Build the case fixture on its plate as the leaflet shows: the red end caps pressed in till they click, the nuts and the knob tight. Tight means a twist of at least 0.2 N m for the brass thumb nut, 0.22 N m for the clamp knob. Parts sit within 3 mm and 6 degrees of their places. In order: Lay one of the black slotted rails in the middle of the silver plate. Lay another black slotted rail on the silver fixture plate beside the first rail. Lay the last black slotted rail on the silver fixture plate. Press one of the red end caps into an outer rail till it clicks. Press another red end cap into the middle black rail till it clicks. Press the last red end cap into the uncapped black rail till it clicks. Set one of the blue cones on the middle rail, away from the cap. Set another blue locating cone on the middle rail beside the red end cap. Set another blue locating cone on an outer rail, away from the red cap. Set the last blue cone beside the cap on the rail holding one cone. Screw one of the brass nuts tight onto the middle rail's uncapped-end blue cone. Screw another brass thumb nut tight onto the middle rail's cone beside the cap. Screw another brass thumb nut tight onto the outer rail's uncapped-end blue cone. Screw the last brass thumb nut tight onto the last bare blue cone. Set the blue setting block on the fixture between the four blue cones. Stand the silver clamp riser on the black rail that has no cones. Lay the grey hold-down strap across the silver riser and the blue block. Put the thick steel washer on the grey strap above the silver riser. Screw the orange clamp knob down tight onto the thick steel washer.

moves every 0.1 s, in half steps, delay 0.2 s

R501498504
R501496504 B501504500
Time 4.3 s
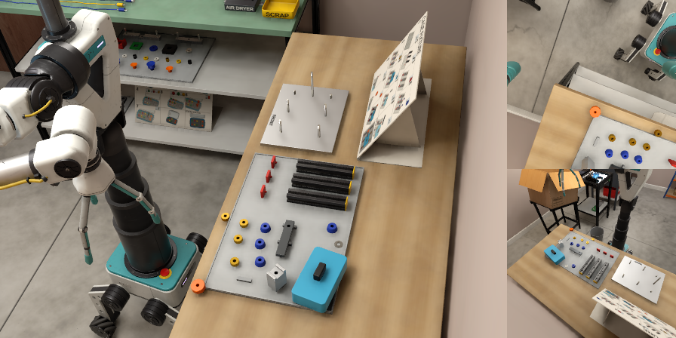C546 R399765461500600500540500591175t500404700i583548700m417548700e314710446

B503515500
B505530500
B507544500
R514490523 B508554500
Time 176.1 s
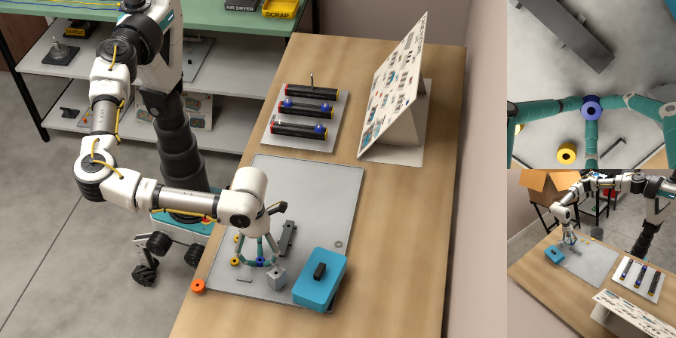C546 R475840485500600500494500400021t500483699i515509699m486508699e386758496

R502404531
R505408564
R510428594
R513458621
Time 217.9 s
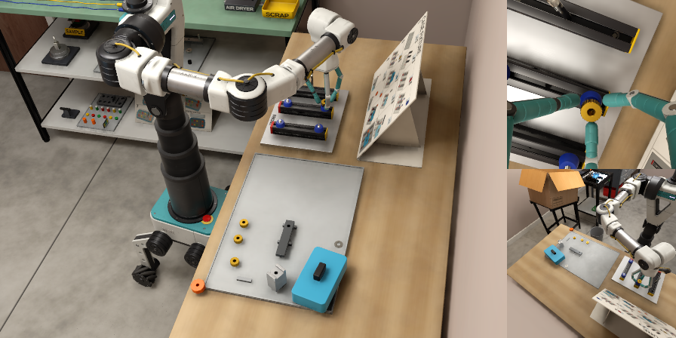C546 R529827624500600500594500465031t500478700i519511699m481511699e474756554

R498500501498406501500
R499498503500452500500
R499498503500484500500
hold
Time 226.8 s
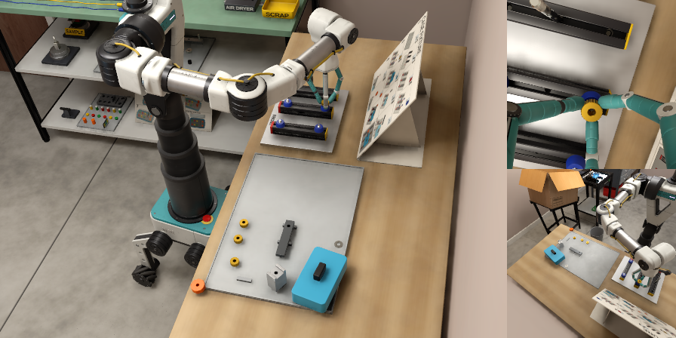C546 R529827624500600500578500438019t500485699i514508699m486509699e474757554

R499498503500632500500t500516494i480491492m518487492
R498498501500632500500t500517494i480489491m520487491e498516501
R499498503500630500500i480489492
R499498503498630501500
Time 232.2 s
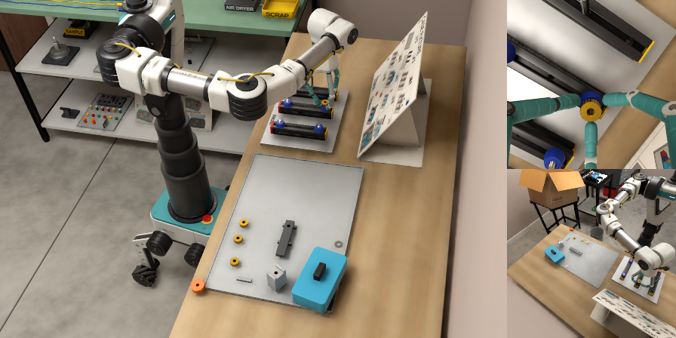C546 R529827624500600500599500486031t500478699i519511700m481511699e474756554

R499498503500452500500
hold
hold
hold
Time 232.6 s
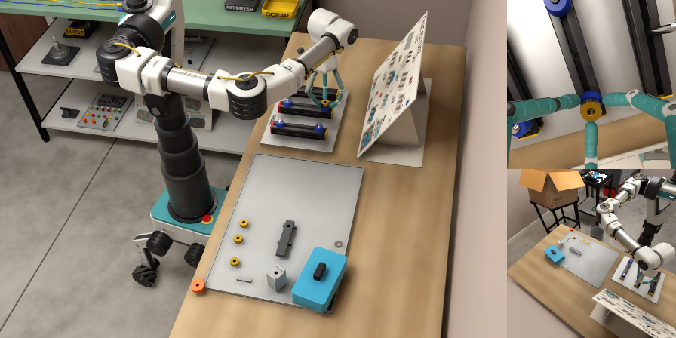C546 R529827624500600500589500546031t500478699i519511700m481511699e474755554

R499498503498502501500t500502500i497499500m502499500
R499498503498506501500t500504500i495498500m504498500
R499498503500508500500t500504500m504498500
R499498503500516500500t500504500i496497500m504498500
R499498503500552500500t500499500i496497500m504498500
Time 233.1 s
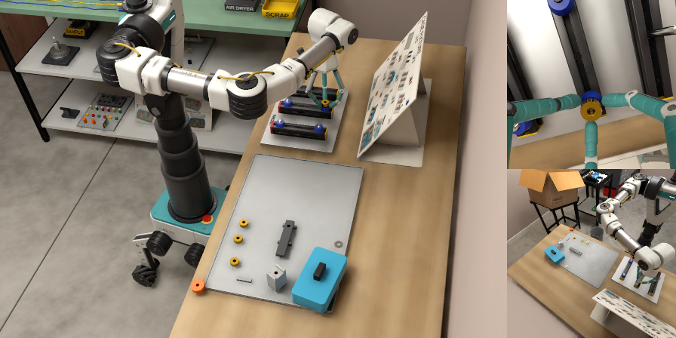C546 R529827624500600500588500547027t500480699i517510700m482510699e474755554

R499498503500594500500t500499500i499500500m501500500
R499498503500622500500t500507498i491496497m507495497
R498500501500632500500t500514496i484492493m515490494
R498498501500636500500t500518494i478488490m521487491
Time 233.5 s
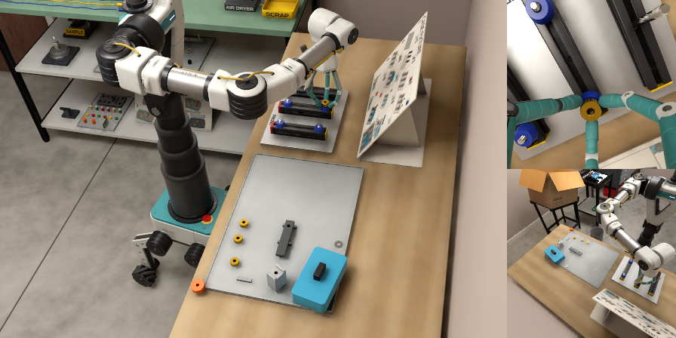C546 R529827624500600500598500520023t500481700i515508700m485510700e474755554

R499498503500636500500t500514495i481490492m518488492e497514499
R499498503500636500500t500515494i479489491m519487491
R499498503500636500500t500515495
R499498503498638501500
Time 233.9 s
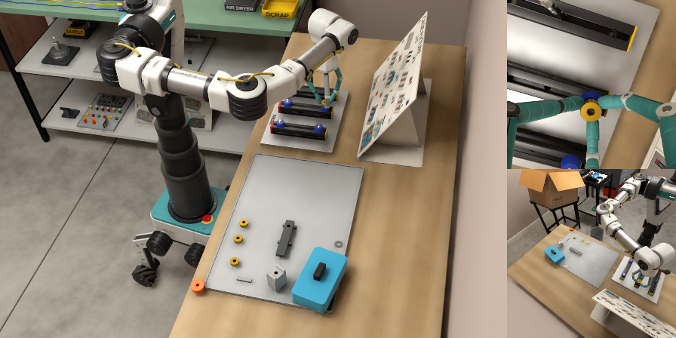C546 R529827624500600500582500443019t500484699i513507699m487509699e474757554

R499496503498638501500
R499496503500636500500
R499498503499636498500
R499498503499636498500
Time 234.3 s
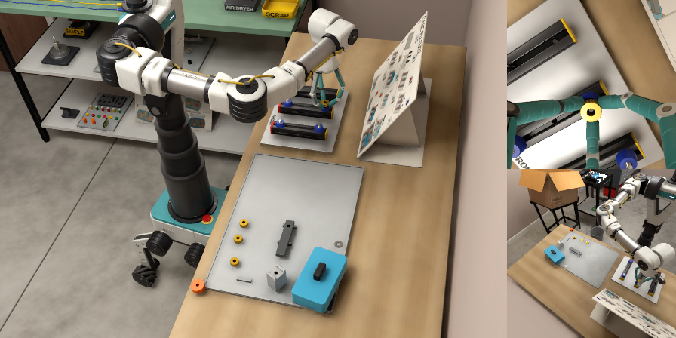C546 R529827624500600500513500401019t500484698i513507699m487509699e474758554

R499496504500636500500t500513496i481491493m517488493
R499496504500636500500t500515495i479490491m519486492
R499496503500632500500
R499496503500612500500e499516503
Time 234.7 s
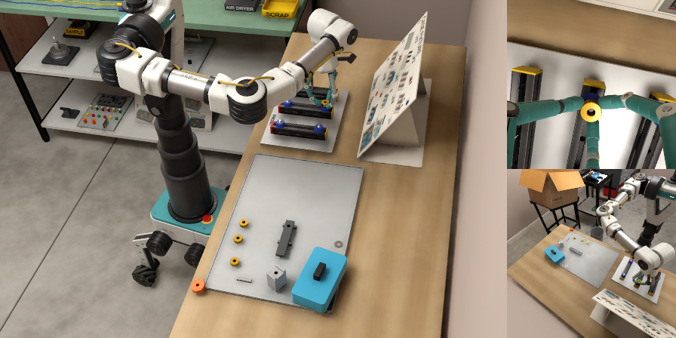C546 R529827624500600500435500424019t500484698i513507699m487509699e474759554

R499496504500588500500
R499498504500572500500t500513496i481491492m517487492
R499496504500564500500t500511497i483492494m515489494
R499496504500562500500t500513496i480491492m517487492
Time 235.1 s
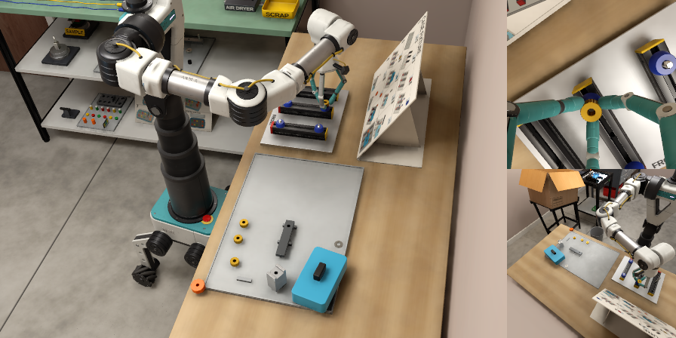C546 R529827624500600500401500484019t500484698i513508699m487509699e473762554

R499496504500562500500t500515495i478489491m519486491
R499498504500562500500
R499496504500562500500
R499496503500562500500i478490491
